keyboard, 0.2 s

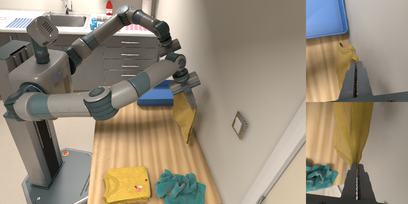R 247 643 838, 47 88 6, 87 -47 11, 4. L 197 644 1202, 46 89 6, 88 -46 11, 3. Base. Camera 1798, 5 61 79, 100 -8 0

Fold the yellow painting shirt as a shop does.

R> d11 r5 w1 l2 x1 L> d11 r6 w2 l2 x3
